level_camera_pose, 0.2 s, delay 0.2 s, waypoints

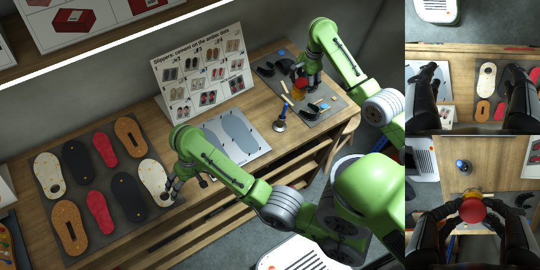R 378 989 881, -1 100 1, -53 -2 85, 33, tips 19 -24 146, 18 25 146, -18 25 146, -18 -24 146. L -42 999 470, 0 100 0, -86 0 -51, 126, tips 18 74 147, 18 -74 147, -18 -74 147, -18 74 147. Base. Camera 1192, 0 84 54, 100 0 0
R595747470499600501447498585033t500500500i500500500m500500500r500500500 L489750368500600500414500449126t500500500i500500500m500500500r500500500 B500500500

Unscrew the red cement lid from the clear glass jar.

R600746458500600501495499600018t499525490i500463483m500463483r500535484 B500499499
